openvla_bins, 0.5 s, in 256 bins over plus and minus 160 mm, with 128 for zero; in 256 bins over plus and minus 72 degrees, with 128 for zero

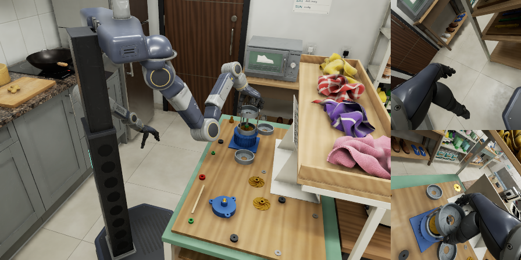R 257 -100 1374, -2 87 50, 96 -13 25, 85, tips 15 -3 124, 24 97 125, 6 97 125, -10 43 56, -22 42 51. L -271 78 1724, -2 85 53, -71 36 -60, 96, tips 15 12 123, 21 -106 124, 4 -106 125, -13 -107 122, -28 -104 102. Base. Camera 1655, 2 -85 -53

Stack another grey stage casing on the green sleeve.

127 168 153 128 128 128 187 128 128 128 128 128 128 128 128 128 128 128 128 128 128 128 128 128 128 128 128 128 255 128 128 128 128 128 128 128 128 128 128 128 128 128 128 128 128 128 128
